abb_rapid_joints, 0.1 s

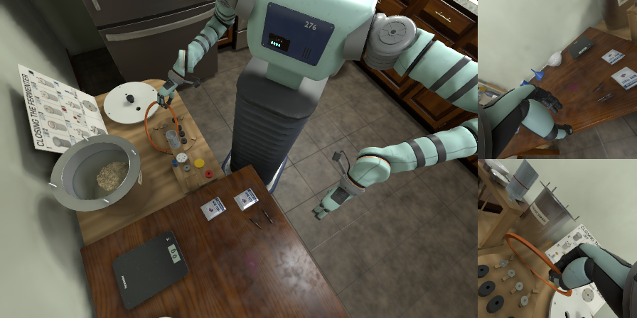R joints -39 24 7 130 16 -49 45, 256 -403 125, 25 -9 -97, 90 -35 26, 0, tips 12 37 103, 17 44 105, 4 42 104. L joints 62 87 -87 125 50 -45 78, 410 289 223, 0 0 -100, -97 26 0, 32, tips 13 -17 104, 17 -61 105, 3 -62 105. Torso joints 354. Base. Camera 686 90 868, -42 -13 -90, -44 90 7
T_ROB_R: MoveAbsJ [-38.8,24.2,6.9,129.9,15.7,-49.2,44.6], vmax, fine, tool0;
T_ROB_R: g_MoveTo 0.0;
T_ROB_R: Set_thumb [12.2,37.4,102.8];
T_ROB_R: Set_index [16.9,43.8,104.6];
T_ROB_R: Set_middle [4.0,42.2,104.4];
T_ROB_L: MoveAbsJ [62.2,86.6,-87.3,125.3,49.5,-44.5,77.9], vmax, fine, tool0;
T_ROB_L: g_MoveTo 32.4;
T_ROB_L: Set_thumb [12.5,-16.7,104.4];
T_ROB_L: Set_index [17.5,-61.4,105.1];
T_ROB_L: Set_middle [3.3,-62.1,105.4];
Set_torso [354.0];
Set_base [0.0,0.0,0.0];

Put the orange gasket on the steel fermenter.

T_ROB_R: MoveAbsJ [-33.8,20.6,8.7,128.7,8.5,-46.6,46.1], vmax, fine, tool0;
T_ROB_R: Set_thumb [13.6,47.0,99.4];
T_ROB_R: Set_index [16.6,36.1,101.4];
T_ROB_R: Set_middle [3.2,40.3,103.1];
T_ROB_L: MoveAbsJ [62.1,86.4,-87.3,125.1,49.3,-44.5,78.0], vmax, fine, tool0;
T_ROB_L: g_MoveTo 32.8;
T_ROB_L: Set_thumb [12.5,-16.4,103.7];
T_ROB_L: Set_index [17.4,-61.3,105.0];
T_ROB_L: Set_middle [3.3,-62.3,105.4];
Set_torso [355.1];
Set_base [-0.2,0.0,0.0];
